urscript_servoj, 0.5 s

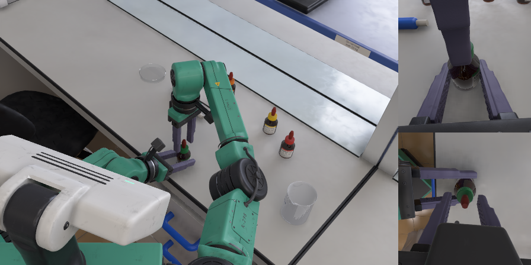R joints 75 20 -46 45 -129 105 149, 573 -165 86, -1 0 -100, 71 -71 0, 38. L joints 48 9 -60 66 -135 25 -1, 577 -170 21, 62 -66 -44, -73 -68 0, 38. Torso joints 732. Camera -187 -139 949, 68 -6 -73, -3 -100 5
servoj([1.3044, 0.3551, -0.7952, 0.7937, -2.2476, 1.8379, 2.6016]) # right
rq_move(134) # right
servoj([0.8296, 0.1524, -1.0457, 1.1583, -2.3634, 0.4406, -0.0254]) # left
rq_move(133) # left
set_torso([0.732])

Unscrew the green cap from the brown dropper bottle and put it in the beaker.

servoj([1.2750, 0.3603, -0.8008, 0.7999, -2.2477, 1.8075, 2.6028]) # right
servoj([0.8295, 0.1524, -1.0455, 1.1582, -2.3643, 0.4408, -0.0251]) # left
rq_move(164) # left
